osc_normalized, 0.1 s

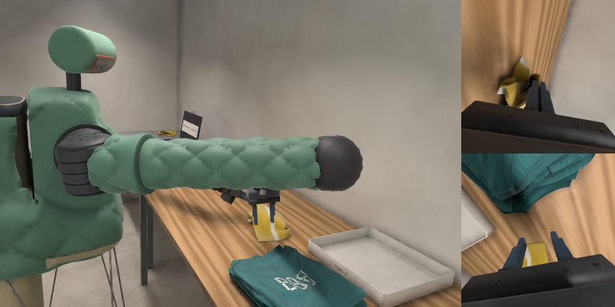R 658 -100 133, 10 -3 -99, -95 28 -11, 49. L 754 180 101, 86 -12 -50, 49 -7 87, 3. Base. Camera 29 -1081 644, 43 87 -23, 90 -43 5

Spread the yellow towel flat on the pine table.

[0.000, 0.000, 0.000, 0.000, 0.000, 0.000, 0.10, 0.002, 0.002, -0.004, 0.000, 0.000, 0.000, 1.00, 0.000, 0.000, 0.000]
